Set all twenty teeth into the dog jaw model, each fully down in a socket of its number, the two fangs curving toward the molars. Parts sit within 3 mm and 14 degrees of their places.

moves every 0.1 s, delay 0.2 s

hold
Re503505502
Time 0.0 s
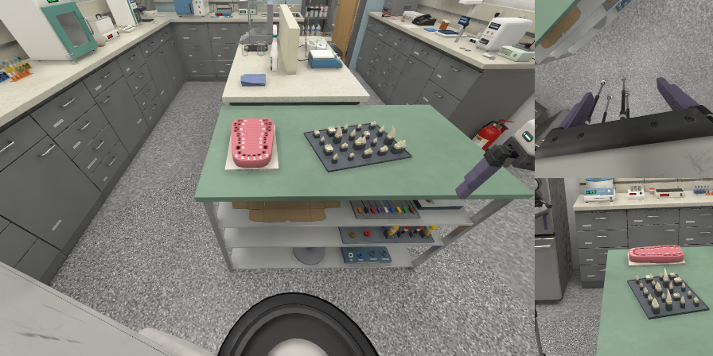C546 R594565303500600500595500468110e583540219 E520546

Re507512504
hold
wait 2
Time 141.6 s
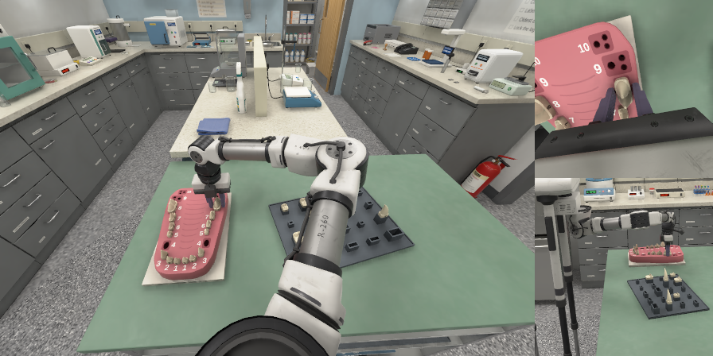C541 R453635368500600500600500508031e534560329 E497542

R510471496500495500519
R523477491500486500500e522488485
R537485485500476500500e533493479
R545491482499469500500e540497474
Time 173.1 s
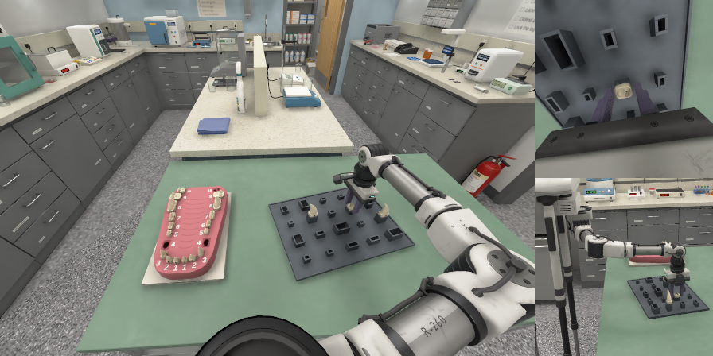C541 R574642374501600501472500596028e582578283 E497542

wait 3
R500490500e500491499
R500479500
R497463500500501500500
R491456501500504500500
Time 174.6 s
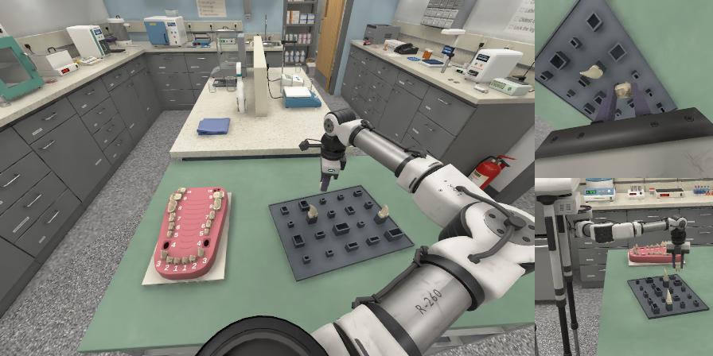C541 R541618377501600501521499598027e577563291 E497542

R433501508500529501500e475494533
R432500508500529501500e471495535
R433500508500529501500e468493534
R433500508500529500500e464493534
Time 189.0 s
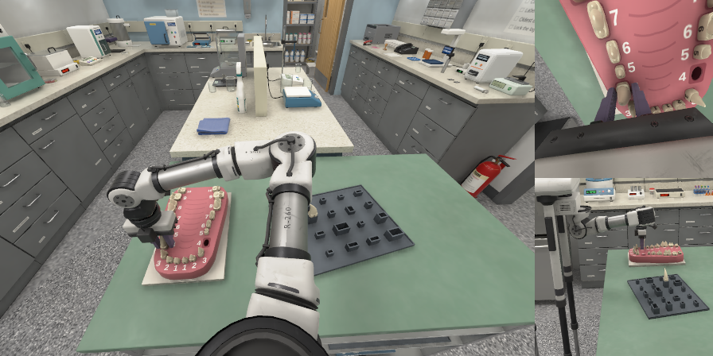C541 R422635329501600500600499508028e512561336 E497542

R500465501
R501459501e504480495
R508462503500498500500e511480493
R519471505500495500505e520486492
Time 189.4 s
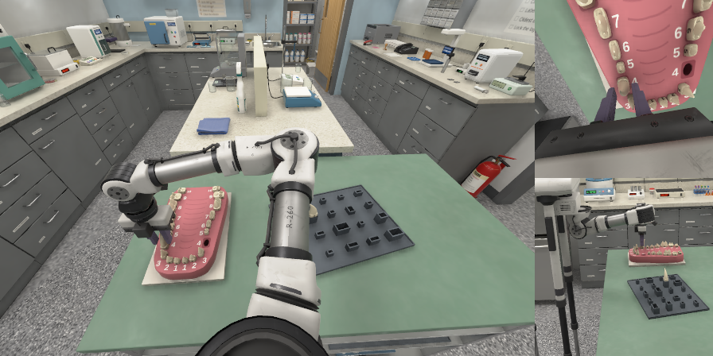C541 R422628329500600500600499508028e512558335 E497542

R537481510500487500500e538496489
R552488515500479500500e552503485
R563493517499472500500e561508479
R566496517500469500500
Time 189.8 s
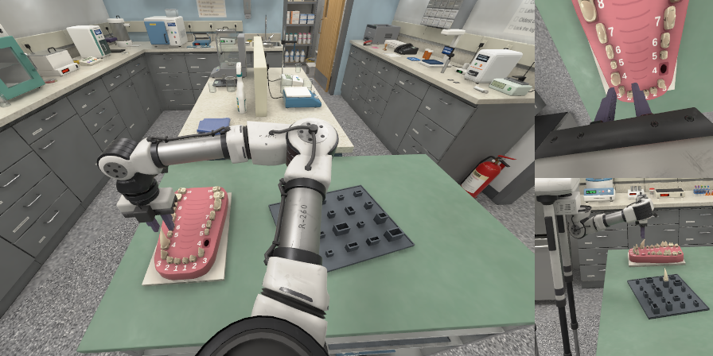C541 R433614332500600501598500520033e527553330 E497542

R567499518500468500500
R566500518500468499500e555517468
R566500518500468499500e549515465
R566500518500468499500e545515463
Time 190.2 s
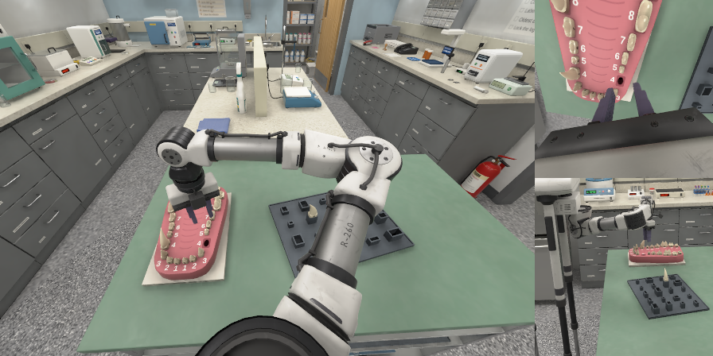C541 R456613339500600501584500555033e546558322 E497542

R567501519500468500500e540516462
R567501519500468499500
R567501518501467499500
R567500519501467499500e525515466
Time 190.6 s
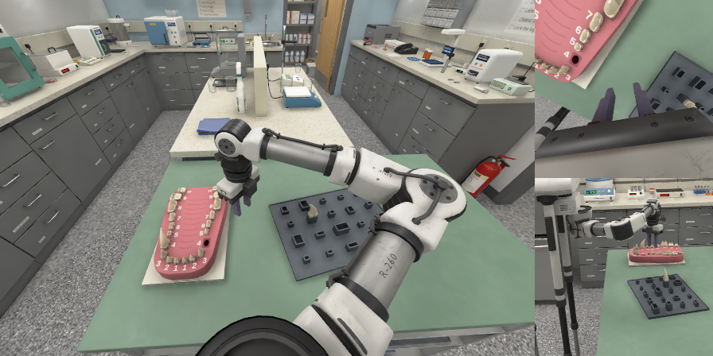C541 R487613348500600500547500589033e569566304 E497542

R567501519500468499500e521511468
R566502519500468499500e517508471
R563506517500471499500e513510476
R558509516501475499500e510510480
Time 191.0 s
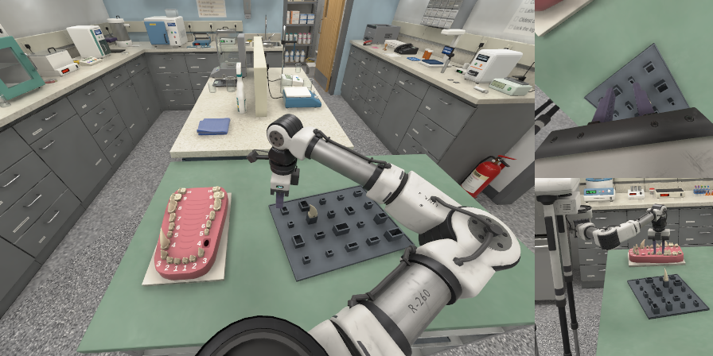C541 R511613355500600501508499600033e576571294 E497542

R544514513501483500500e507509485
R528518509500491500500
R513517504
R504513501
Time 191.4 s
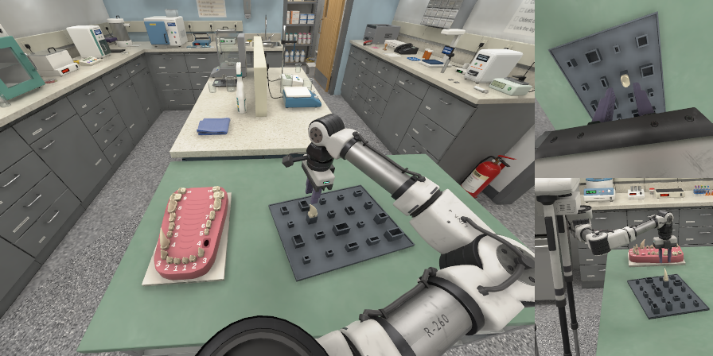C541 R534616361500600501474499597033e581574285 E497542

R500507500
hold
hold
hold
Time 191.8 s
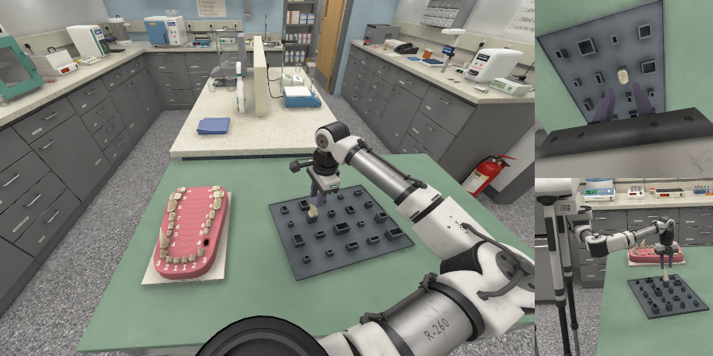C541 R537621362500600500471500596033e582577284 E497542

R499511500
R499523499501501499500
R500533499
R500534500
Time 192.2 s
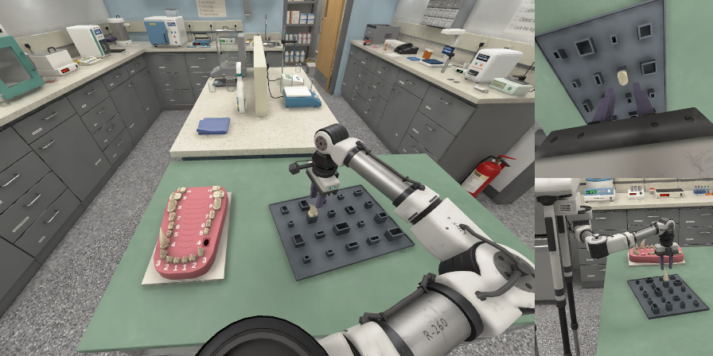C541 R537624363500600500472500596033e582578284 E497542

R500528500
R499519500e500508498
Re500501499
R500503500
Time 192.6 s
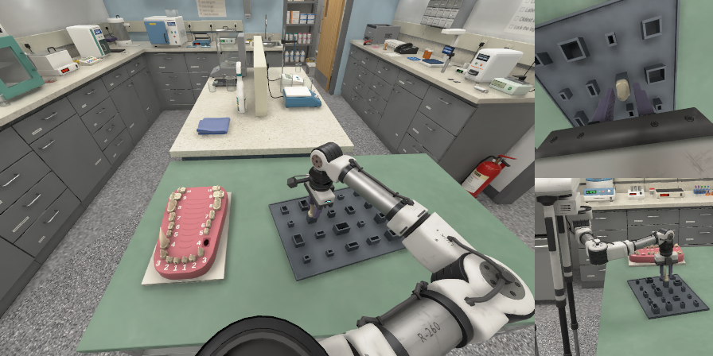C541 R537637362501600501472499596033e582585283 E497542

hold
R500500500500500500467
hold
hold
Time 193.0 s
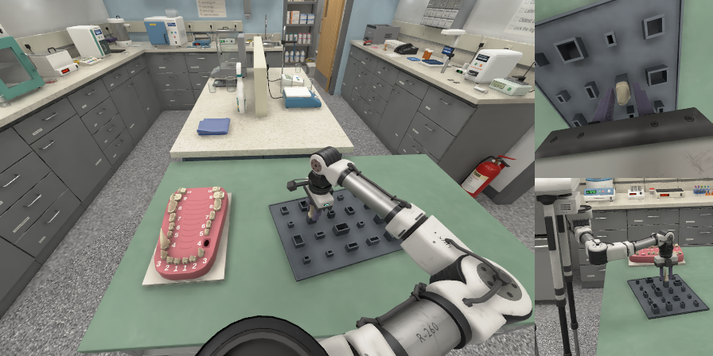C541 R537639362501600501472499596033e582586283 E497542

hold
hold
hold
hold
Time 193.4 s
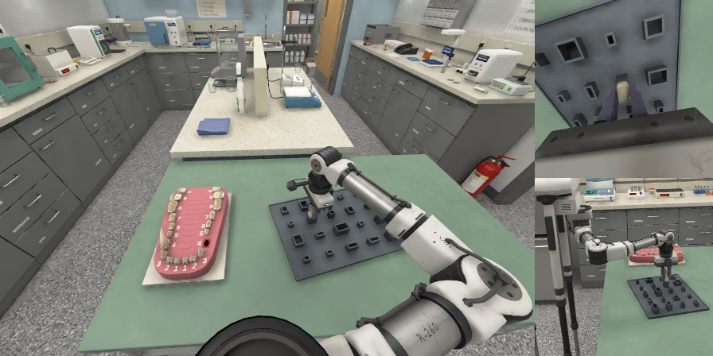C541 R537639362501600501472499596020e582586283 E497542

hold
R500491500
R500481500
R500469500
R498462499500501500500
R488459496500508500500e499477506
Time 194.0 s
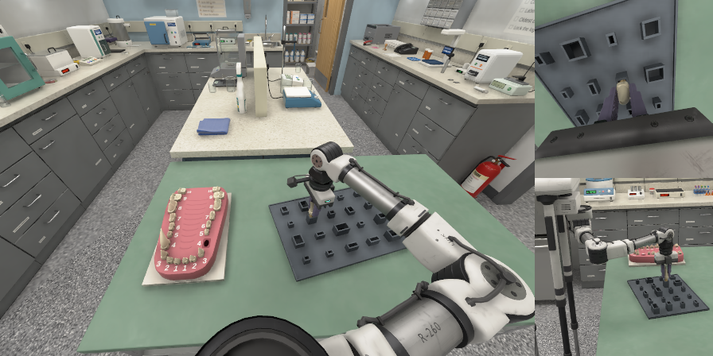C541 R537632362501600501472499596020e582583283 E497542

R475463491499516500500
R461473487499524500500e494480513
R452483484499529501500e492486516
R448490482500532501500e491488517
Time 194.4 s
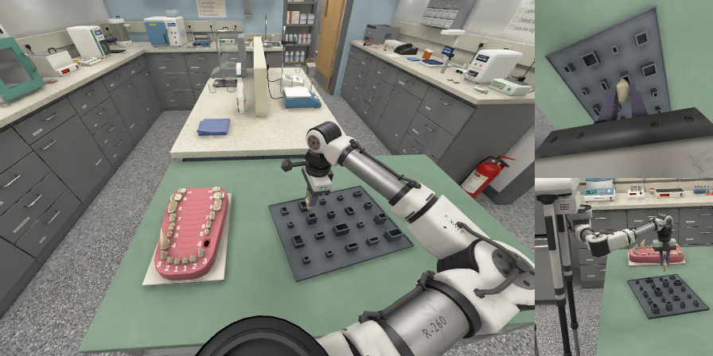C541 R530619360501600501487499599020e581577285 E497542

R447494482500533501500e489490520
R447497482500533501500e486489523
R446499482499533501500e484490526
R446500481499533500500e481488528
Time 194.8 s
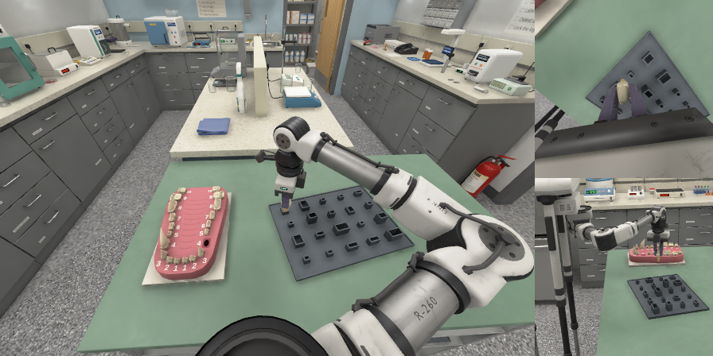C541 R509614352501600501531499595020e577571292 E497542

R446500481500533500500e477487530
R447501481500533500500e476486529
R447500482500533501500e471484530
R447501482500533501500e467486531
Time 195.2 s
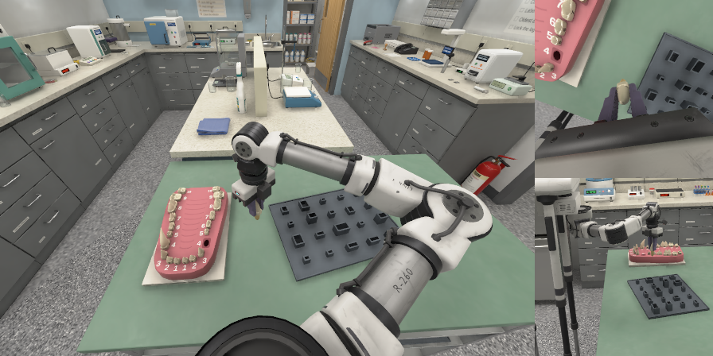C541 R487614344502600501570498571020e569566303 E497542

R446502482500533501500e464486531
R448506482500532501500e461487529
R452509484499529500500e461489527
R463513487499519500500
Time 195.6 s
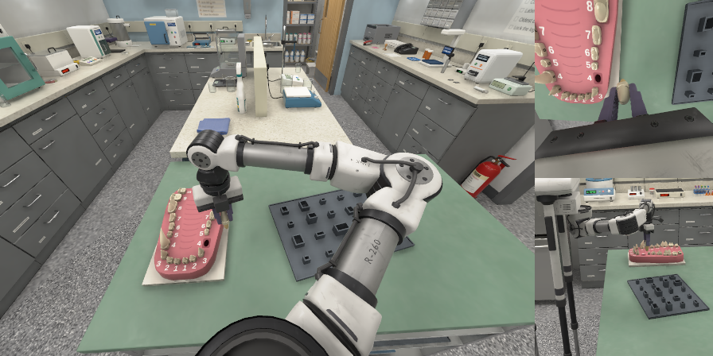C541 R465615336501600501595499532020e556560316 E497542

R475516492500510501500
R489516496
R497513499
R500507500
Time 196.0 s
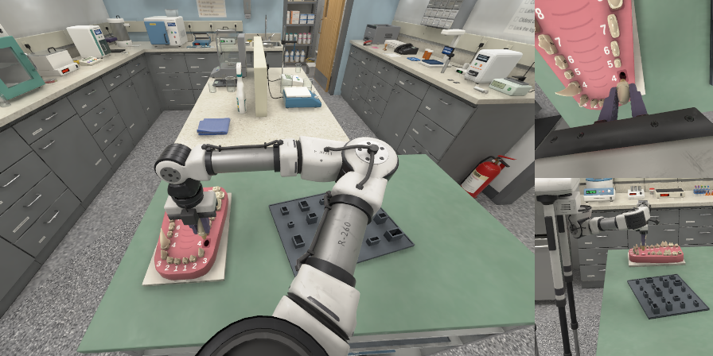C541 R452621331501600500600499508020e542558325 E497542

hold
R500500500
hold
R500501500
R501507501
R501513502
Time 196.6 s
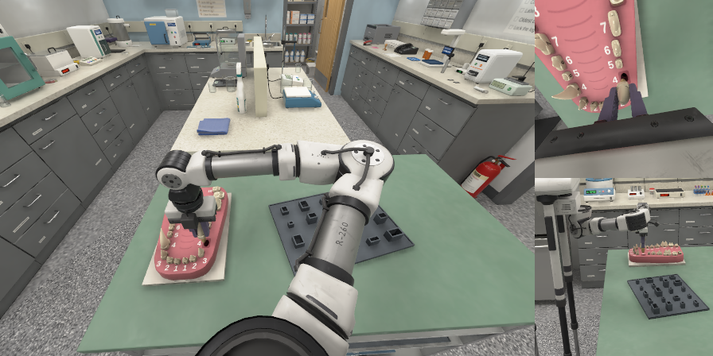C541 R451623331500600500600500509020e542559325 E497542

R501516501
R500516500500499500500
R500515499e497505502
R500515500e499503501
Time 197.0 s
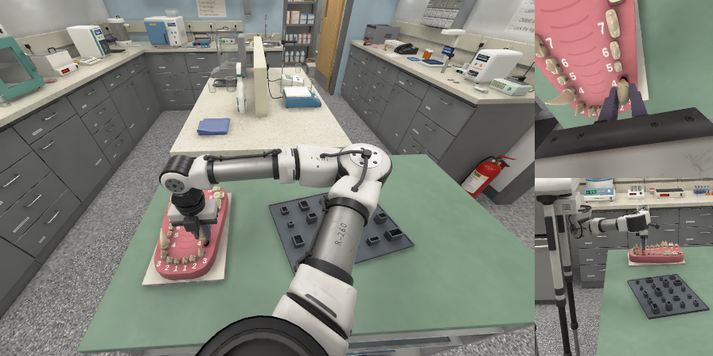C541 R452629332501600500600499509020e542563326 E497542

R500514500
R500512500
R499507500
hold
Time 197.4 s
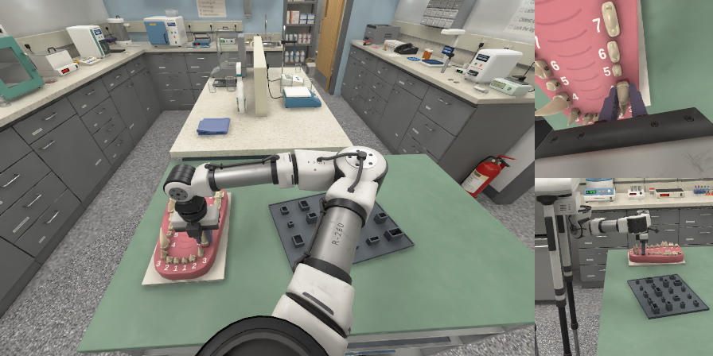C541 R452634332501600500600499510020e542563326 E497542

hold
R500502500500500500510
R500502500500500500508
hold
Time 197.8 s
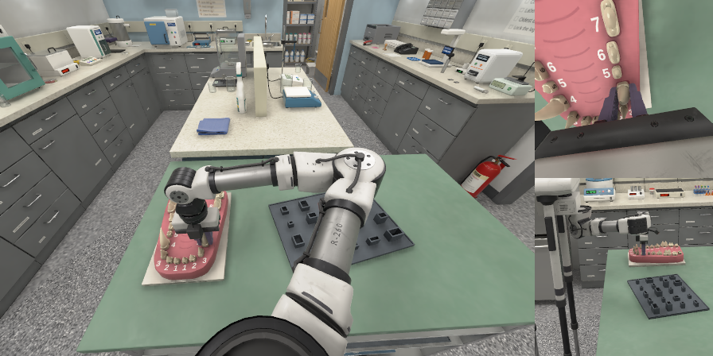C541 R452635332501600500600499510020e541564327 E497542

hold
hold
hold
hold
